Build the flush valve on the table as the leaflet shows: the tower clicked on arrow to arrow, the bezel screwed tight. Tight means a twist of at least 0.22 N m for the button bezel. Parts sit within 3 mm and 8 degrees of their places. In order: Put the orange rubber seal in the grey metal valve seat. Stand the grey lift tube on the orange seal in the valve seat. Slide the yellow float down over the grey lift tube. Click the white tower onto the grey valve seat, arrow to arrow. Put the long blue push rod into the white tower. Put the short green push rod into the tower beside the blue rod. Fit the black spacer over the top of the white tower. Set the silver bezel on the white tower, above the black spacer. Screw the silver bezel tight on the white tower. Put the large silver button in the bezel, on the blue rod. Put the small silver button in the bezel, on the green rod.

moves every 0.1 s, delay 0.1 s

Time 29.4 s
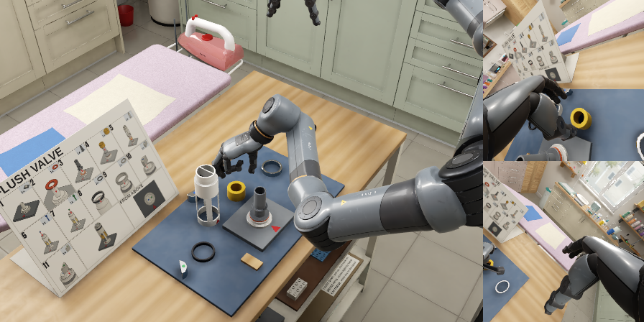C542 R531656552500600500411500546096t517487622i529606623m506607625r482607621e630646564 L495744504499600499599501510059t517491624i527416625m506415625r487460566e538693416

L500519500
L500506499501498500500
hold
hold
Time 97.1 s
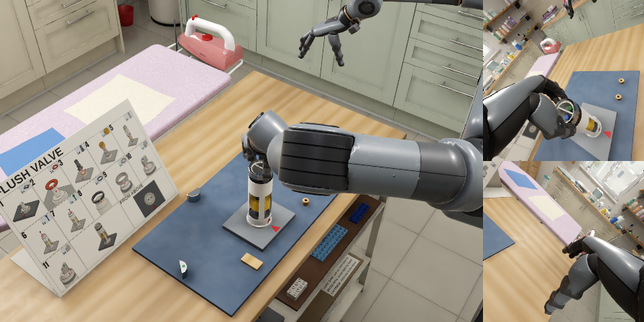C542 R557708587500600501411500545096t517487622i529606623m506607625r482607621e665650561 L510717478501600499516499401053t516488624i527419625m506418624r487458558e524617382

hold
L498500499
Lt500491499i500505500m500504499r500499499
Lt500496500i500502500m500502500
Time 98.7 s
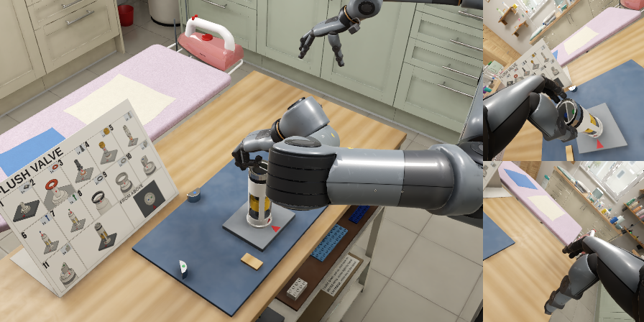C542 R557708587500600500411500545096t517487622i529606623m506607625r482607621e665650561 L510717479500600500595500468064t516493624i527414625m506413625r487460564e519632387

L501501499498447500500t500499500i500502500m500501500
L502501500498452500500t500495500i499506500m500505500r500500501
L502501501499459500500e503510532
L501500501499473500500t500495500m500505500
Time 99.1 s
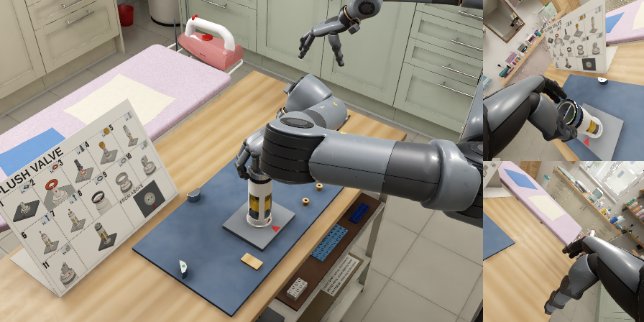C542 R557708587500600501411500546096t517487622i529606623m506607625r482607621e665650561 L509717479499600500590501543060t516492624i527416625m506415625r487460566e518637405

Lt501499500i500501500m500501500
L501500498500510500500t501495500i500503500m500502499r500500499
L501500498500527500500t501491500i500505500m500504499r500500497
L501500499500540500500t500490500e498487473
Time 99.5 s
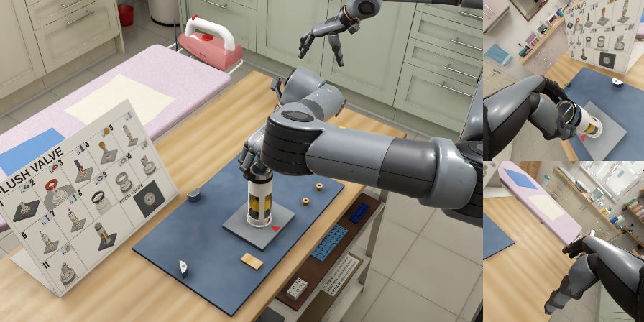C542 R557708587500600500411500546096t517487622i529606623m506607625r482607621e665650561 L509717479499600500582501558055t517490624i527419625m506418625r487460566e519638409

L500501499500548499500t499489499i500506499m500505499r500500497
L500501499500552499500i500507499r500500497e501487459
L500500499500554500500r500500497
L500500498500554500500r500500497
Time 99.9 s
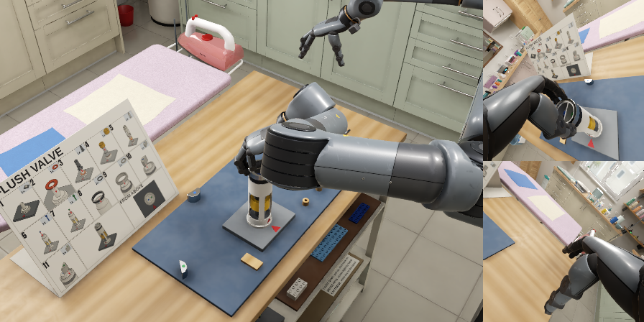C542 R557708587500600500411500546096t517487622i529606623m506607625r482607621e665650561 L510717479500600499600500495053t517488624i527420624m506419624r487460562e518633395

L500500498501553500500e508494458
L500500498501553499500t500489499r500499497
L500501498500553499500e509481482
L500501498500548500500
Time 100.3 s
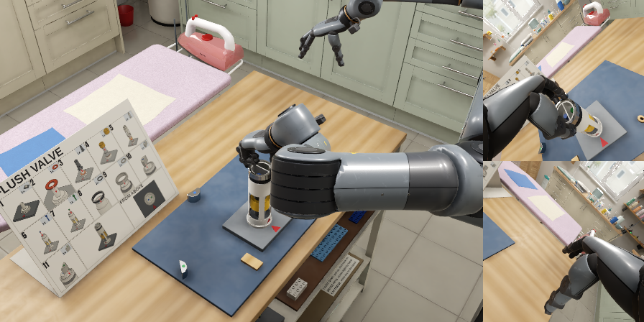C542 R557708587500600500411500545096t517487622i529606623m506607625r482607621e665650561 L510717479500600499566499425052t517488624i527419624m506419624r487460559e521630378

L500501499501540499500r500499499
L499500499501529499500e508461528
L498499499501514500500
hold
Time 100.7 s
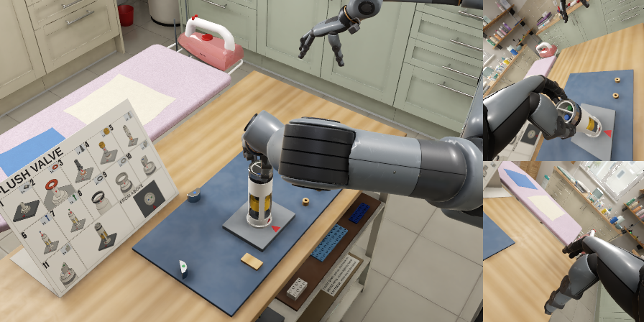C542 R557708587500600500411500545096t517487622i529606623m506607625r482607621e665650561 L510717478501600499512499401052t516488623i527419624m506418624r487458557e524616383

hold
hold
Lt500495500i500504500m500503500
Lt500499500i500501500m500501500
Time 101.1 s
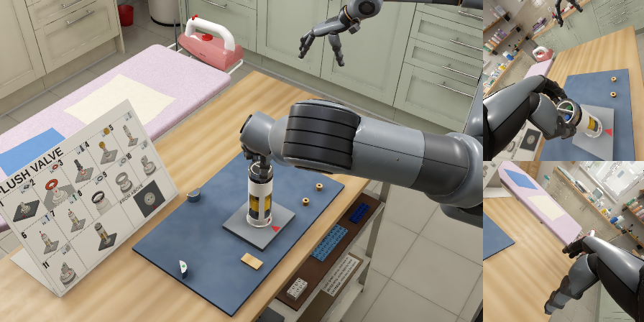C542 R557708587500600500411500545096t517487622i529606623m506607625r482607621e665650561 L510717478500600499509499400052t517488624i527419624m506418624r487458557e525614385

L499500499500499500500t500501500i500499500m500499500
L500500499500497500500t500501500i500498500m500498500
L500501499499486500500t500502500i500498500m500498500
L500501499499474500500t500503500i500498500m500497500
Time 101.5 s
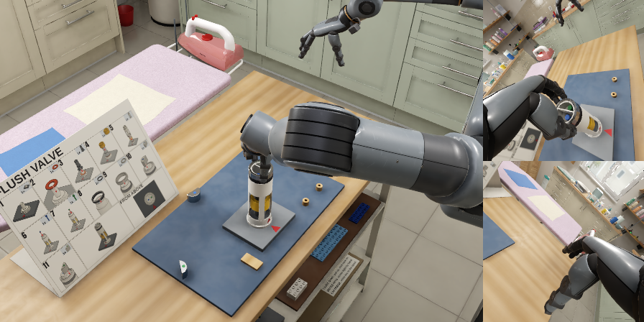C542 R557708587500600500411500545096t517487622i529606623m506607625r482607621e665650561 L510717478500600499511499401056t517490624i527417624m506417624r487458557e525616384

L498500499500462501500t500504500i500497500m500497500
L499499500501453501500t500503500i500497500e494526498
L501499502501448501500
L501499503500447501500r500501502
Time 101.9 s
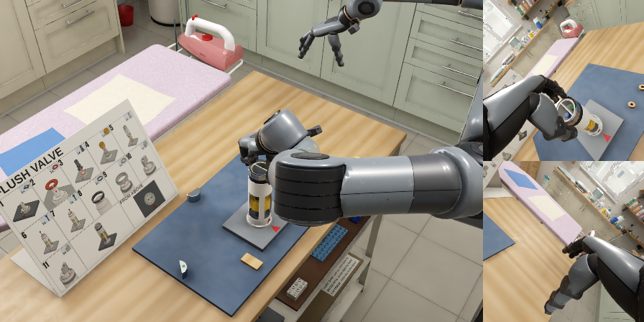C542 R557708587500600501411500545096t517487622i529606623m506607625r482607621e665651561 L510717478500600498560499420063t517493624i527414624m506414624r487458557e522630377

L501500502500447500500r500501505e491509539
L500501501499447500500r500501505
L500501500499448500500r500501506e496509546
L501501499499448500500t500499500i500502500m500501500r500501505
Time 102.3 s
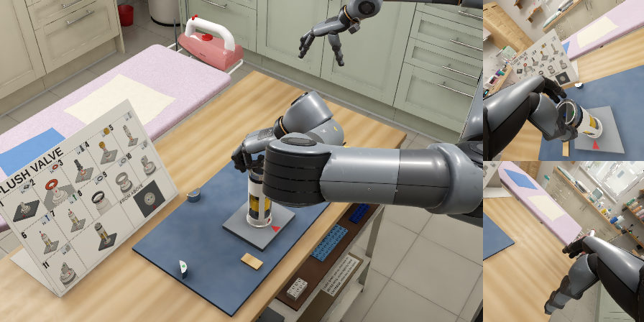C542 R557708587500600500411500545096t517487622i529606623m506607625r482607621e665650561 L509717479500600500599500487064t517494624i527413624m506413624r487459561e518635391

L502500500499452500500t500495500i499506500m500505500r500500504e502511541
L502501500498458500500
L501500500498473500500t500495500i500505500m500505500
Lt500499500i500501500m500500501
